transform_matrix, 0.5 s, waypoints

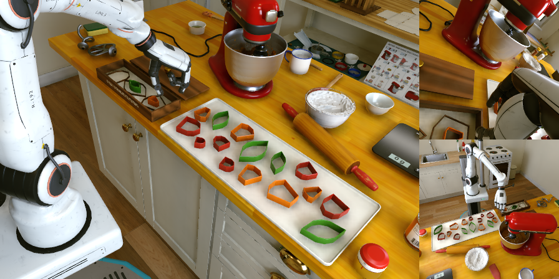R 532 237 997, -2 0 -100, 96 -29 -2, 29, tips 21 31 176, 22 102 178, 9 61 105, -14 57 94, -31 56 85. Base. Camera 39 -600 1649, 47 58 -67, 81 -58 6
matrix: 0.293 0.956 -0.023 0.532 0.956 -0.293 0.001 0.237 -0.006 -0.022 -1.000 0.997; gripper: 0.029; thumb: 0.021 0.031 0.176; index: 0.022 0.102 0.178; middle: 0.009 0.061 0.105; ring: -0.014 0.057 0.094; little: -0.031 0.056 0.085
base: 0.000 0.000 0.000

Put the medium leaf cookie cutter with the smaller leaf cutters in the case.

matrix: 0.502 0.865 -0.016 0.591 0.865 -0.502 -0.003 0.048 -0.010 -0.012 -1.000 0.998; index: 0.022 0.101 0.178; middle: 0.009 0.062 0.104; little: -0.030 0.056 0.084
